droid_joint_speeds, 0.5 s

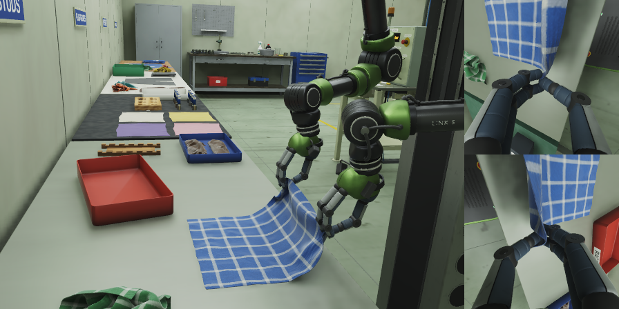R joints -27 -32 115 8 -95 25, 263 -136 932, 43 4 -90, 90 0 43, 0, tips 0 -6 145, 12 2 147, -12 3 148. L joints -22 -33 115 9 -95 21, 261 144 932, 43 -7 -90, -90 -1 -43, 0, tips 0 4 142, 12 -7 145, -12 -1 143. Torso joints 840. Base. Camera 631 849 1316, -21 -94 -29, -98 20 4

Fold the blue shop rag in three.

[-0.02, 0.00, -0.01, 0.01, 0.00, 0.02, 1.00, 0.000, 0.000, 0.000, 0.000, 0.000, 0.000, 0.000, 0.000, 0.000, -0.01, 0.00, -0.01, 0.00, -0.02, 0.00, 1.00, 0.000, 0.000, 0.000, 0.000, 0.000, 0.000, 0.000, 0.000, 0.000, 0.000, 0.000, 0.000, 0.000]
